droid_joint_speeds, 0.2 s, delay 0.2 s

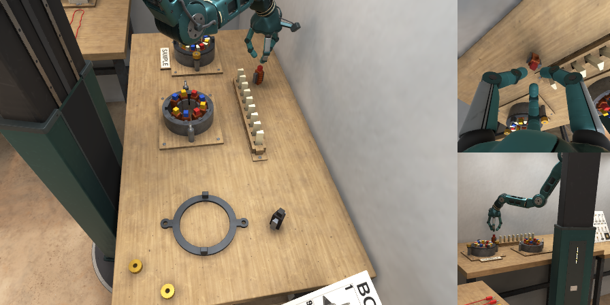R joints -57 21 75 -11 -57 -164, 361 401 115, 0 0 -100, -73 -69 0, 27, tips 0 -22 152, 19 11 153, -19 11 152. Torso joints 844. Base. Camera 316 -465 665, -3 62 -78, 99 11 5

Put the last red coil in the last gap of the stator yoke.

[0.00, 0.04, -0.30, -0.11, 0.21, 0.23, 0.82, 0.000, 0.000, 0.000, 0.000, 0.000, 0.000, 0.000, 0.000, 0.000, 0.000, 0.000, 0.000, 0.00]
